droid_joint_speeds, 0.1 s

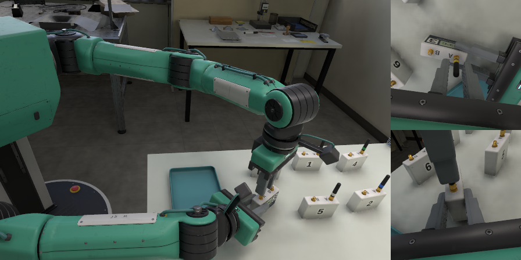R joints 72 -8 -64 37 -65 42 -65, 787 242 40, 20 92 -33, 98 -21 0, 25. L joints 91 22 -75 49 80 -102 -163, 788 249 96, 0 1 -100, -15 -99 -1, 20. Torso joints 443. Camera 876 -177 517, -46 68 -57, 80 59 7

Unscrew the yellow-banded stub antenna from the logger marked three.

[-0.04, -0.02, 0.02, -0.04, 0.01, 0.00, -0.08, 1.00, 0.04, 0.04, -0.24, 0.04, 0.20, 0.13, 1.00, 1.00, 0.033]
